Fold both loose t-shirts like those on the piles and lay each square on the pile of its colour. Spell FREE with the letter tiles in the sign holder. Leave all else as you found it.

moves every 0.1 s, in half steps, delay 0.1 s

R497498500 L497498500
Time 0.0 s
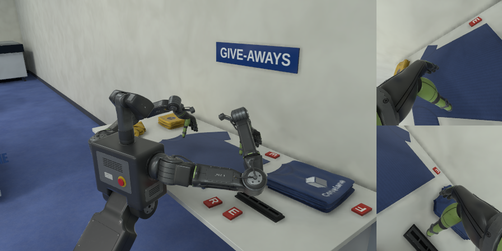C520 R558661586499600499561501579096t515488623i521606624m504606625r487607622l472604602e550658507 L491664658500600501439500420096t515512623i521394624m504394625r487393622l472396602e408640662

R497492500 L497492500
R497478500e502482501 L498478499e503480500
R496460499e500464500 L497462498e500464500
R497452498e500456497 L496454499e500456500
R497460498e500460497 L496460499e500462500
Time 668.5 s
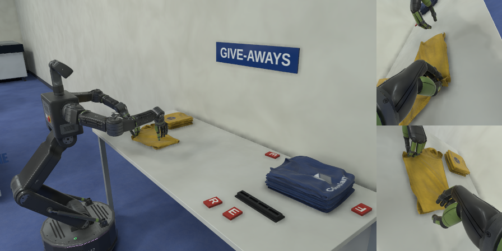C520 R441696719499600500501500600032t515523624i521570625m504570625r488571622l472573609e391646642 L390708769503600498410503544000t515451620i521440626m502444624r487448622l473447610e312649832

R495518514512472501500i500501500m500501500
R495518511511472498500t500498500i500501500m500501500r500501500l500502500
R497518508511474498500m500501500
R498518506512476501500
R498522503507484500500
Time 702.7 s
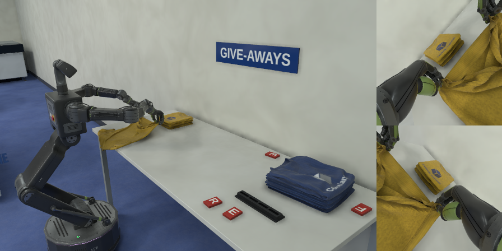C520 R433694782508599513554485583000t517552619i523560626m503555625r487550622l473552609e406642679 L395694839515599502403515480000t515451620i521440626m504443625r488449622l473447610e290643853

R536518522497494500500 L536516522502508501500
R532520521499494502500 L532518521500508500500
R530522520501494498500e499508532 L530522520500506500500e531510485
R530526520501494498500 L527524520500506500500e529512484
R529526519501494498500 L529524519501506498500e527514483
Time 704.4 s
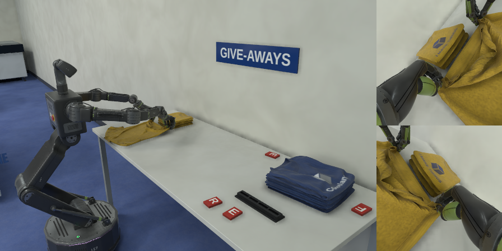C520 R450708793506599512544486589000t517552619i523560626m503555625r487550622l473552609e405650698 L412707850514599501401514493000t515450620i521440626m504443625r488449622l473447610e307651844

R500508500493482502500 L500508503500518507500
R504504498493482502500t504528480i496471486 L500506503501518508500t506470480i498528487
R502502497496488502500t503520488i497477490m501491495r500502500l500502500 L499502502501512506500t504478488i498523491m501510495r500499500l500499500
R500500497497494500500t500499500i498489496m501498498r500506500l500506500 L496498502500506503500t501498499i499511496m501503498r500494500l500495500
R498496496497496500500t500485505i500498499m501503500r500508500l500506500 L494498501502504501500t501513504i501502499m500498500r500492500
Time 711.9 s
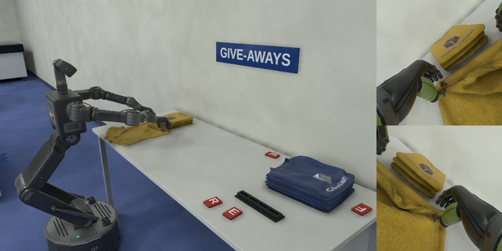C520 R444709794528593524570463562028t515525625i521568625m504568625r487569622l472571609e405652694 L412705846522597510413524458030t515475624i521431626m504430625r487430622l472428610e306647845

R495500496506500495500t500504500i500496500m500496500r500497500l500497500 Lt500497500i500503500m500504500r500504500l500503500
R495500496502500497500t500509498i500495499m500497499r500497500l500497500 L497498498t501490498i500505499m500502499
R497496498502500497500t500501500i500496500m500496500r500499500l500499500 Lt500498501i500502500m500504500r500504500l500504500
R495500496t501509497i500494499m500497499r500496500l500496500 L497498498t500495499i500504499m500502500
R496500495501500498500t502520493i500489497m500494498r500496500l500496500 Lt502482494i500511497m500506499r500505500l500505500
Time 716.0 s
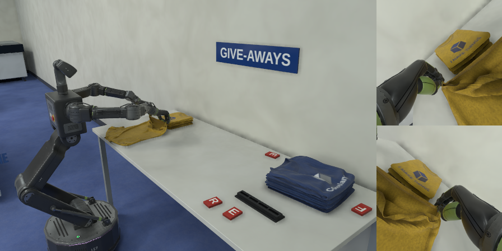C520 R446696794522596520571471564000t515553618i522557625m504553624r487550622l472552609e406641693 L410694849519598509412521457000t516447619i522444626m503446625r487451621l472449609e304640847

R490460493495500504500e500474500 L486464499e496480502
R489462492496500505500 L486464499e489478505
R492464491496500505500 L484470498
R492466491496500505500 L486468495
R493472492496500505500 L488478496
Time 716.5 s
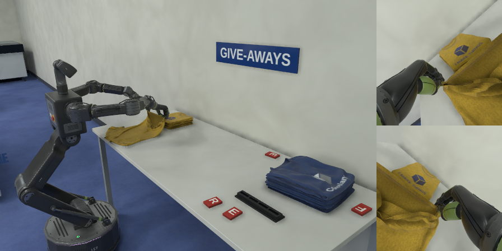C520 R443686792518597516572476565000t515553619i522557626m504554624r487550622l472552609e406634692 L406685849519598509412521457000t516447619i522444626m503446625r487451621l472449609e300635848

R494478495 L491480498
R497488498497500500500 L494488498
R497494498
hold
R498498499
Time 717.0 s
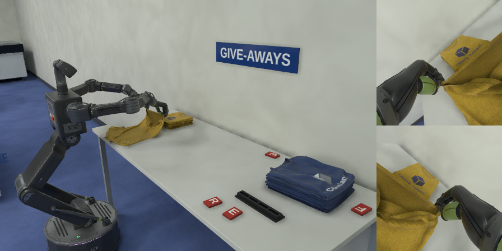C520 R442682791516598514573479565000t515553619i522557626m504554624r487550622l472552609e406631692 L405681848519598509412521457000t516447619i522444626m503446625r487451621l472449609e299633849

hold
hold
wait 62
R503508502501500498500 L502508504
R508520509504500498500 L507520510501502498500
R512530514504500498500 L512530514
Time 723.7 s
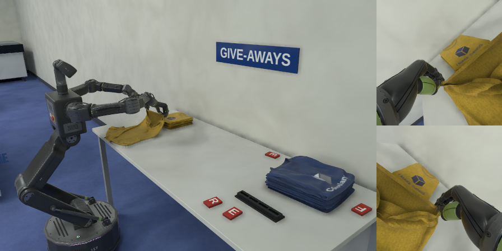C520 R443683792517598514573478565000t515553619i522557626m504554624r487550622l472552609e406632692 L405683849519598509412521457000t516447619i522444626m503446625r487451621l472449609e299633849

R514532515502500497500 L514532515502502497500
R513534517504500495500 L513536517502502497500
R514538515504500495500 L513536517502502497500
R512536514504500495500 L512536514500502497500
R511534513e496520522 L512532514500502497500
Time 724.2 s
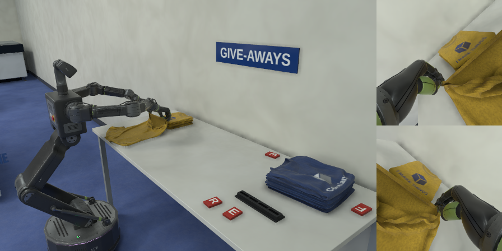C520 R447693796519597517572474565000t515553619i522557626m504554624r487550622l472552609e406639697 L409693853521597510411523460000t516447619i522444626m503446625r487451621l472449609e302639848

R508534509502500497500t506527481e497520520 L511530513501502498500
R507532508502500497500e497520515 L507530510501502498500e516516492
R506536505e497524515 L507530508501502498500e514516491
R508530506504500498500e495522516 L508524509501502498500e514512491
R506532505 L507528508500502500500
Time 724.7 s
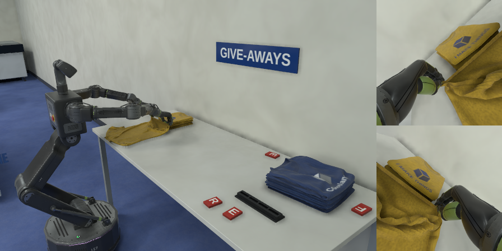C520 R450703799521596519571472564000t515553619i522557626m504554624r487550622l472552609e405644701 L413701857522597509411524462000t516447619i522444626m503446625r487451621l472449609e305644846

R504530505501502498500 L507524508500502500500
R502524504501502498500 L505520504500504500500
R502514501502500497500 L502512504
R500508500t506524484m501490495 L500504503
Rt504518489i498479491m501492496 L498500499
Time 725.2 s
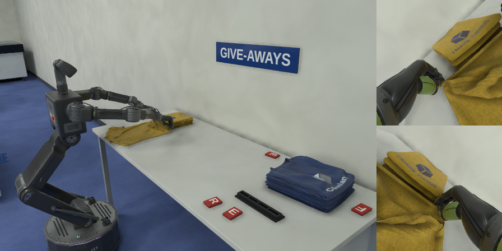C520 R451710801523595520571469563000t515553619i522557626m504554624r487550622l472552609e404649703 L414707859522597509410524464000t516447619i522444626m503446625r487451621l472449609e307647844

Rt503511494i498483493m501494497
Rt502506497i499486495m501495498
hold
hold
hold
hold
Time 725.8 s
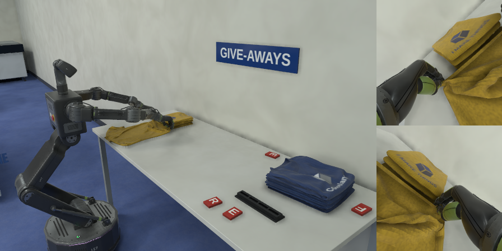C520 R451710801523595520571469563000t516552619i523557626m504554625r487550622l472552609e404650703 L414707859522597509410524464000t516447619i522444626m503446625r487451621l472449609e307647844

R497496498
R495496496t501501500i498491496m500499498r500503500l500503500
R496498495t500490504i498498499m500503500r500507500l500506500
R496500495t499481505i498503499m500507500r500511500l500510500
R494500495t499477505i498504499m500508500r500509500
R494496495t500483503i499504500m500506500r500506500l500507500
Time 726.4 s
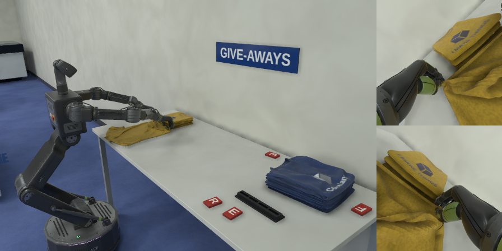C520 R451710800523595520571469563004t515539623i521559625m504559625r487559622l472560609e404650703 L414707859522597509410524464000t516447619i522444626m503446625r487451621l472449609e307647844

R496488492496496505500t500492501i500505501m500505501r500505500l500506500
R500476490491492508500t500496500i500505500m500504500r500505500l500506500
R503466490490490510500m500503500
R502464487490490510500m500502500r500502500l500503500
R503464482490484507500
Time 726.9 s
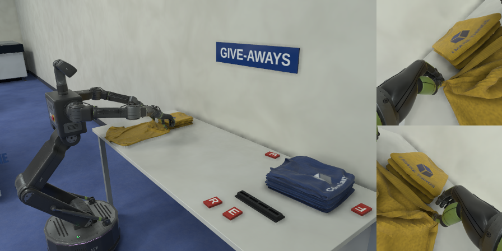C520 R451705798516597516569477569024t515527624i521566625m504566625r487567622l472568609e405645702 L414707859522597509410524464000t516447619i522444626m503446625r487451621l472449609e307647844

R504466478490476507500i500501500m500501500r500501500
R505468474490474507500
R504468471488474506500t500499500m500501500r500501500l500501500
R503472470487474508500
R503474472487472508500t500499500i500501500m500501500r500501500
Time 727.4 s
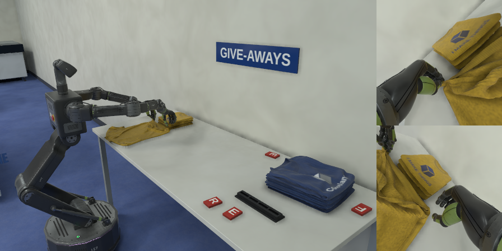C520 R452697791507599508554490584026t515526624i521567625m504567625r487568622l472570609e405639698 L414707859522597509410524464000t516447619i522444626m503446625r487451621l472449609e307647844

R503478475487472508500t500499500
R501484481490474507500
R497490490495484504500
R495496496497494500500
hold
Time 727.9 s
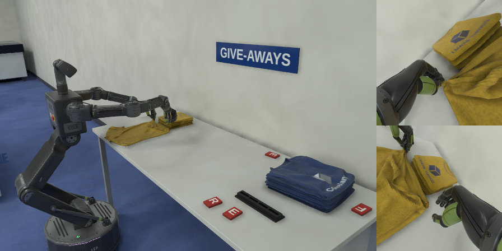C520 R452694786500600500536500593028t515526624i521568625m504568625r487569622l472570609e405639699 L414707859522597509410524464000t516447619i522444626m503446625r487451621l472449609e307647844

R498498499
R498498499500498500500
R494502501500488497500
R489506505499480494500e499504512
R485508507499474492500
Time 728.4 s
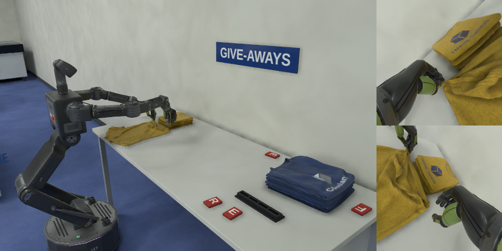C520 R452694787501600500530500595028t515525624i521568625m504568625r487569622l472570609e405640699 L414707859522597509410524464000t516447619i522444626m503446625r487451621l472449609e307647844

R484506505499472492500
R482510507498474493500
R482512507498474493500
R481514509498472493500
R481516509498472493500
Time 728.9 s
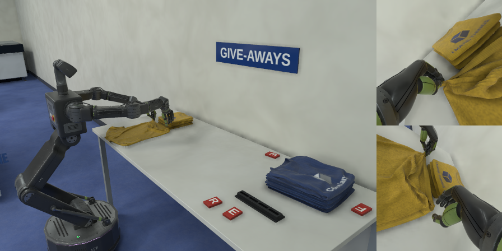C520 R448698789508600499506501600028t515525624i521568625m504568625r487569622l472570609e405642702 L414707859522597509410524464000t516447619i522444626m503446625r487451621l472449609e307648844

R482516507499474492500
R482518507499474492500
R485518507498474493500
R489524505498474493500t500503500i500497500m500497500r500497500l500498500
R492530504498472489500t501508498m500498499
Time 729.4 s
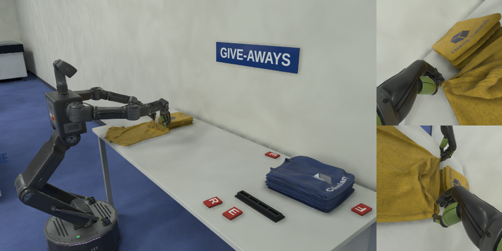C520 R445703791515599500481503598028t515526624i521568625m504568625r487569622l472570609e404646705 L414707859522597509410524464000t516447619i522444626m503446625r487451621l472449609e307648844

R493532502499474487500t500502500m500498500l500498500
R496528499500484490500t501508498i500496499m500498499
R498520499t500497501i500501500m500501500r500499500l500498500
R497516498t500505499i500497500m500499500r500495500l500494500
R497512498t499496501i500501501m500500501r500501500l501500500
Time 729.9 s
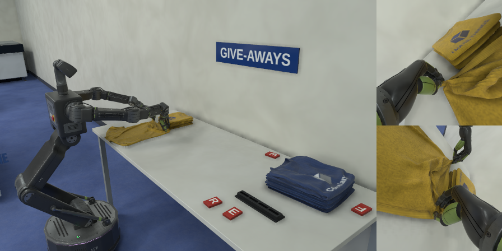C520 R444711792522598502466505594019t516531624i521565625m504566625r487565622l472567609e402651708 L414707859522597509410524464000t516447619i522444626m503446625r487451621l472449609e307648844

R498508499r500502500l500502500
R498506499i500502500
hold
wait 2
Rr500496500l500497500
Rt501508498i500498499m500498499r500494500l500494500
